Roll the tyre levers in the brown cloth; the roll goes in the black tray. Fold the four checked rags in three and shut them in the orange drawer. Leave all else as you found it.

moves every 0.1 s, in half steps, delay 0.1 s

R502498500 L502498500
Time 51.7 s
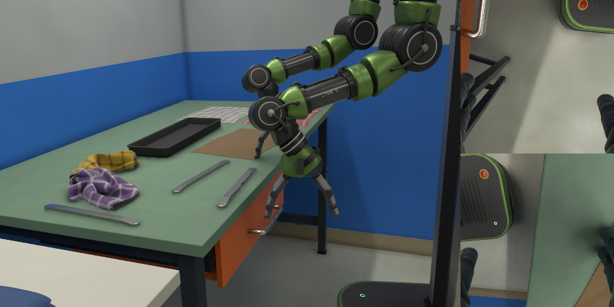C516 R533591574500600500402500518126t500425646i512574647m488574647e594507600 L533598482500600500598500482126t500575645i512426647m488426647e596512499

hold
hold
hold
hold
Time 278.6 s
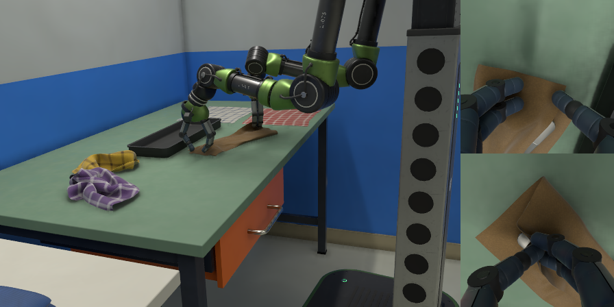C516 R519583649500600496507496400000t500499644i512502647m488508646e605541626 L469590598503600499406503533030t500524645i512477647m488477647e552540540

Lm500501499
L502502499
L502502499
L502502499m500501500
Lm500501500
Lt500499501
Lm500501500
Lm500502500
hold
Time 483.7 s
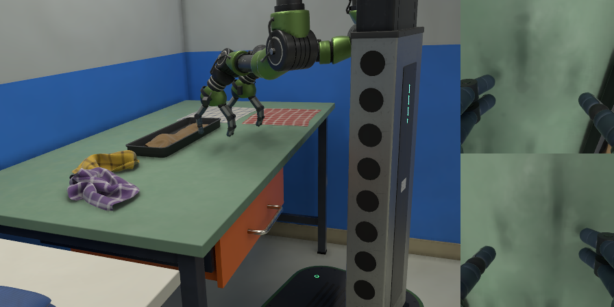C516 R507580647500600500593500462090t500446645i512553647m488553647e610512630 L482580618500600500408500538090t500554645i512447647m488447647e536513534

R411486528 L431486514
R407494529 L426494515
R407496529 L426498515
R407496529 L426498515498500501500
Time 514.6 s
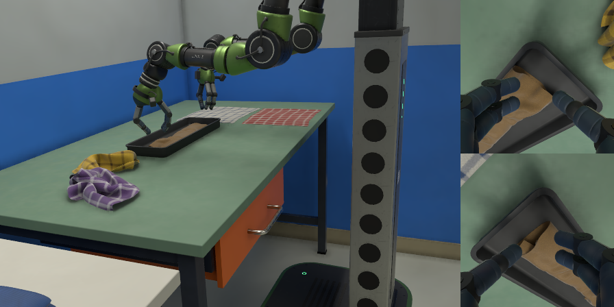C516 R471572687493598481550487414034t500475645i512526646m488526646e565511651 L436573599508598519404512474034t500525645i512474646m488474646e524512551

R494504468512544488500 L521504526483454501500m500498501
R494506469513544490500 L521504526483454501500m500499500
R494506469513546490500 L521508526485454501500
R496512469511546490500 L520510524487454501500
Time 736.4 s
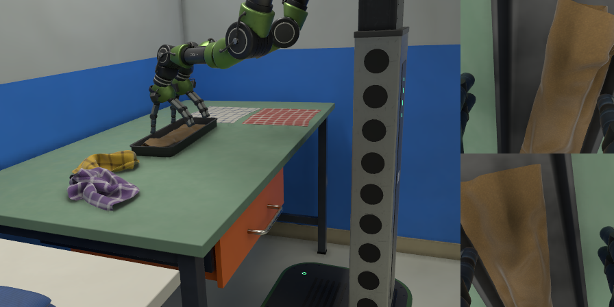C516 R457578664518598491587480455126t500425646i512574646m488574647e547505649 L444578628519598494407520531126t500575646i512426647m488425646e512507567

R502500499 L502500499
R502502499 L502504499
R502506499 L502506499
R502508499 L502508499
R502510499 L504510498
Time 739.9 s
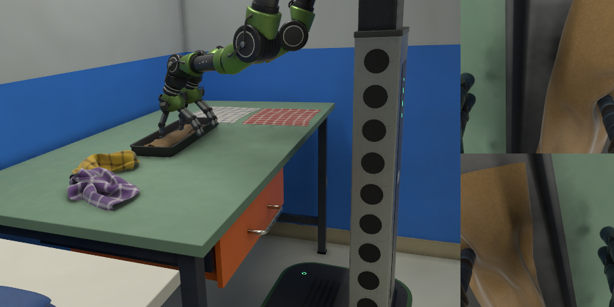C516 R465586661518598491587480456126t500424645i512574646m488574647e554508647 L452586626518598494407520531126t500575645i512426647m488425646e518509563

R504500498t500503501
hold
Rt500503501
Lt500497501
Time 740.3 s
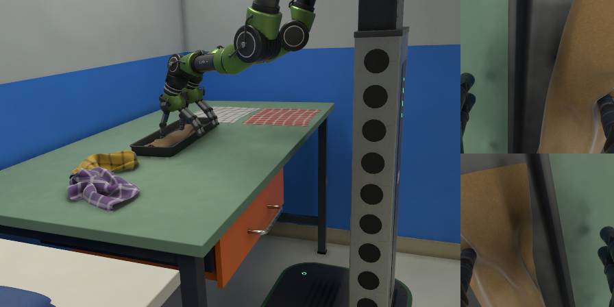C516 R465586661518598491587480455126t500425645i512574646m488574647e554508647 L452585626519598494407520531126t500575646i512426647m488425646e518509563

hold
hold
R502498499t500504501i500498500m500498500 L502498499t500497501i500502500m500503501
R502494499t500512501i500490500m500490500 L502496499t500490500i500510500m500511501
R502490499t500513500i500488500m500488500 L502492499t500489500i500511500m500513501
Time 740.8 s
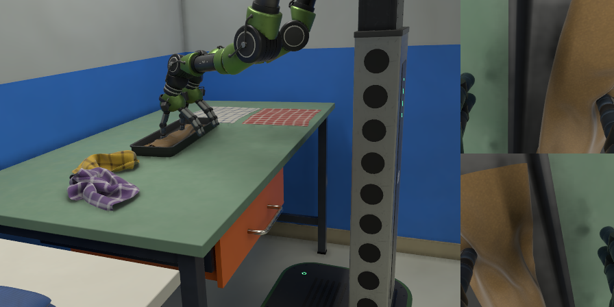C516 R465586661518598491587480455126t500425645i512573647m488573647e555508647 L452585626519598494407520531126t500574646i512427647m488426646e518509563

R500486500t500512500i500489500m500489500 L502486499t500489499i500510499m500511499
R500482500t500511500i500489500m500490500 L500482500t500489499i500510499m500510499
R498478501t500512500i500489500m500489500 L500478500t500488500i500511500m500510500
R498474501t500512500i500489500m500489500 L498474501t500487500i500512500m500512500
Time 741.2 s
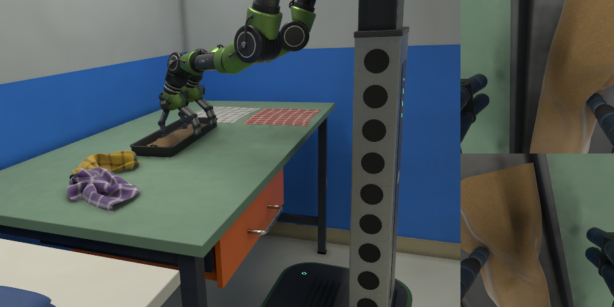C516 R465584661518598491587480455101t500440646i512558647m488559647e555509647 L452584626519598494407520531103t500561645i512441647m488442647e518509563

R498474501t500512500i500489500m500489500 L496474500t500487500i500512500m500512500
R497474504t500512500i500488500m500489500 L495474498t500488500i500512500m500512500
R494474507t500512500i500488500m500489500 L490474498t500488500i500512500m500512500
R492478511t500512500i500488500m500489500 L488478497t500488500i500512500m500512500
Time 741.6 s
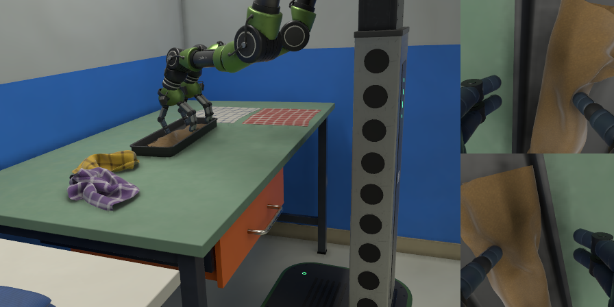C516 R464580662518598491587480455072t500455646i512545647m488545647e555509647 L452580626519598494407520531073t500546645i512455647m488456647e518509563

R489482514t500512500i500488500m500488500 L483482497t500488500i500512500m500512500
R489486519t500511500i500488500m500488500 L480486496t500488500i500512500m500512500
R490488520t500505500i500495500m500494500 L478488495t500497500i500502500m500502500
R488490521t500504500i500495500m500494500 L478492495t500492499i500506499m500506499
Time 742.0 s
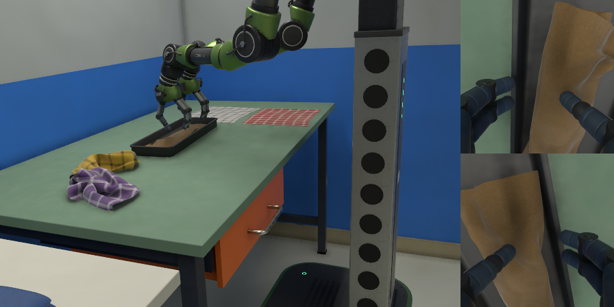C516 R463577664518598491587480456044t500470646i512530647m488531647e553508648 L449577625519598494407520531044t500531645i512470647m488470647e517509563

R487492519t500504499i500497499m500497499 L477492493t500499500i500501500m500501500
R487494519t500508498i500494498m500494498 L477494493t500494499i500506499m500506499
R488496521t500501500i500499500m500498500 L477494493t500499500i500502500m500502500
R488496521 L477496493501498502500t500496499i500503499m500503499
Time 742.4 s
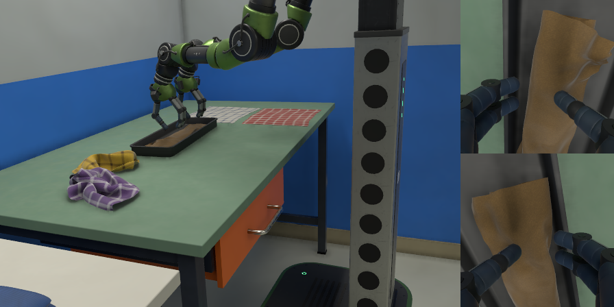C516 R460576667518598491587480456032t500476645i512525646m488526646e551507649 L445576624519598494407520531036t500526645i512474646m488474646e514508564

R490496520501502502500t500497501 L476496491t500501501i500500501m500500501
R490498520 L478498491
R491498522501504502500 L477500489503498501500
R491500522499504503500 L477502489503498501500
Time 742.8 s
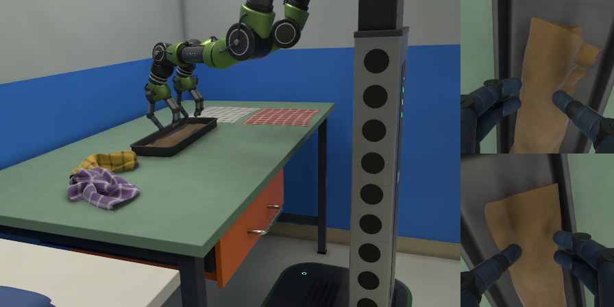C516 R458576671517598491587480455034t500474645i512525647m488525647e548506651 L441575623518598494407519530033t500525645i512475647m488475647e512507565

R491500522499504503500 L477502489504496503500
R491502519500504504500 L477502489
R491502519500504504500 L479502488502496504500
R492502521500504504500 L479502488501496502500
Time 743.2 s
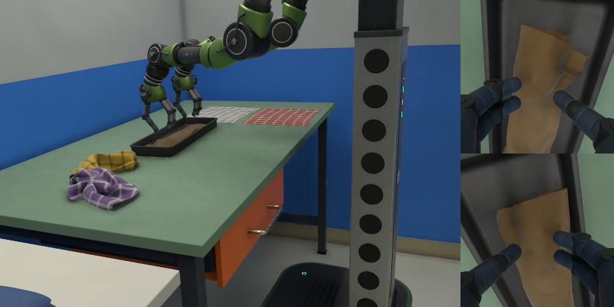C516 R456576674516598490586481453034t500474645i512525647m488525647e546505652 L437576622518598496406518529034t500526646i512475647m488475647e511507565

R492502521499504503500 L481502487502496504500
R492502521499504503500 L479502488504496503500
R491502519500506504500 L481504487504496503500
R491502519 L479504488
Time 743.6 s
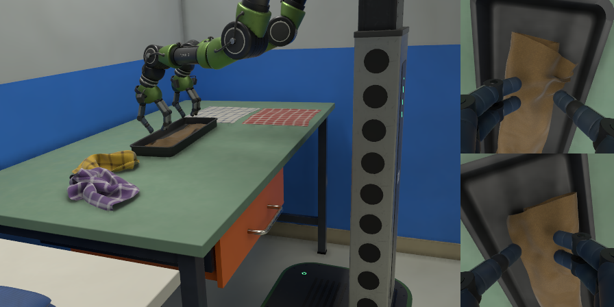C516 R455577678514598489585483451034t500474645i512525647m488525647e545504654 L433577620516599497405517527034t500526646i512475647m488475647e509506565

R491502519500506504500 L481504487501496502500
R493502519 L481502489501496502500
R494502516 L485502492
R496500511501502502500 L490500494503498501500
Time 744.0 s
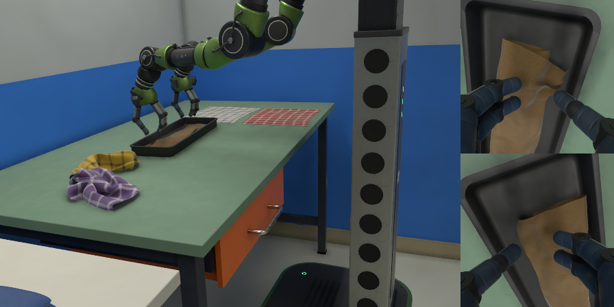C516 R453577681512599489584484449034t500474645i512525647m488525647e544503655 L429577618516599499404516525034t500526646i512475647m488475647e507506565

L494500496
R501500502
hold
L501498497
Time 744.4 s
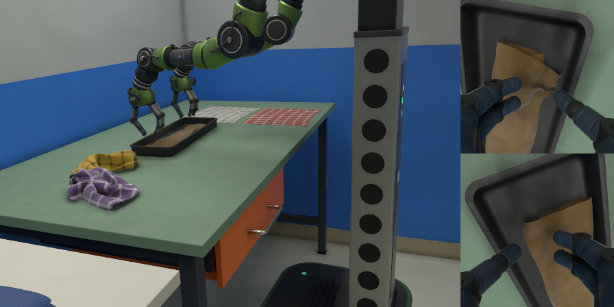C516 R452578683511599489584485448034t500474645i512525647m488525647e543503656 L428578617515599500404515525034t500526646i512475647m488475647e507506565

hold
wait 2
R502498499500502500500t500502500i500498500m500498500 L502498499498498501500t500498499i500502499m500502499
R502498499500506500500t500506499i500496499m500495499 L502500499499494503500t500493498i500506498m500506498
R502500499503512501500t500502500i500498500m500498500 L503500501499488503500t500497499i500502499m500503499
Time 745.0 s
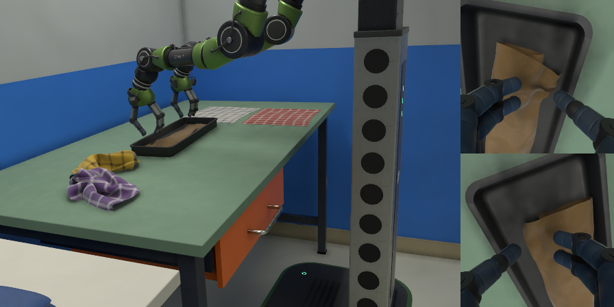C516 R452578683511599489584485448033t500475645i512525647m488525647e543503656 L428578617515599500404515524033t500526646i512475647m488475647e507506564

R501500497504516500500t500499500 L503502501497480504500t500494498i500505499m500505499
R500502496504524500500m500501500 L501502502495472504500t500500501i500501501m500500501
R499502494507528501500t500499500 L501502502495466504500t500497500i500502500m500502500
R500504496507534501500 L500504504496462506500t500503502i500498501m500498501
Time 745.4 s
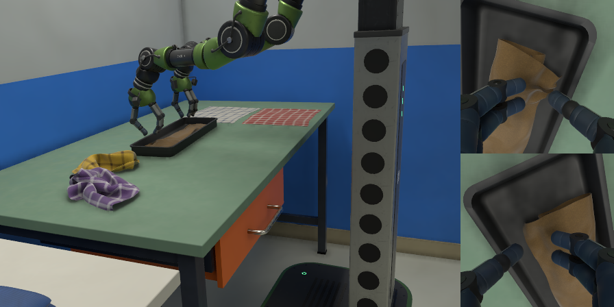C516 R452578683510599489579486441029t500476645i512523647m488522647e543503655 L428578617514599500402514515023t500520644i512480646m488480646e507506565

R500504496507534501500 L502504504496460506500t500502501i500499501m500499501
R499504494507536501500 L502504504494460507500
R499504494507536501500 L501504502494460507500
R501504493507536501500 L499504503496458506500
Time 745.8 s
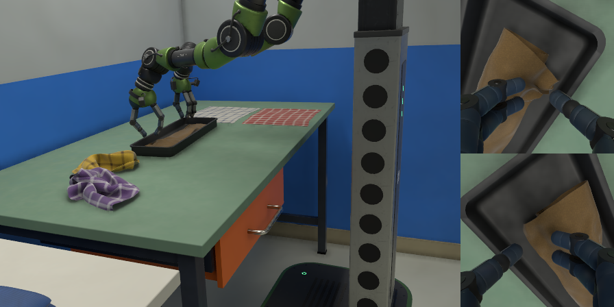C516 R452579682507599491567489426030t500476645i512523647m488523646e542503654 L427579618511599500401511493026t500522645i512479647m488479647e507505567

R499504494507536501500 L499504503496458506500
R499504494507536501500 L500504504496458506500
R497504495507536501500 L502504504496460506500
R500504496507536501500 L501504502496460506500
